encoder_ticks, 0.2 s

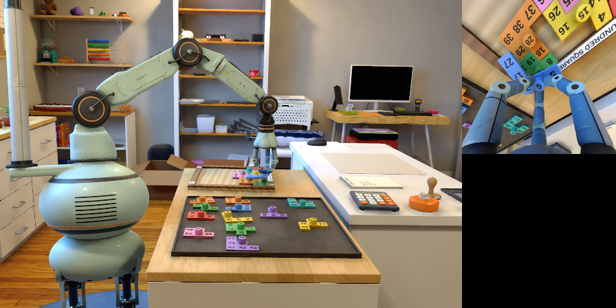R joints 90 54 73 14 53 -6, -32 -629 796, 1 -2 -100, -4 -100 2, 16, tips 0 -17 147, 15 9 147, -13 7 146. Torso joints 190. Base. Camera -1521 -6 1197, 93 -30 -21, -30 -95 2
3071,2661,2879,2208,2646,1979,16,0,-17,147,15,9,147,-13,7,146,190,0,0,2048

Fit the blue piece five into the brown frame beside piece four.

3027,2685,2817,2213,2677,1953,2,0,-10,144,8,2,144,-8,4,143,191,0,0,2048
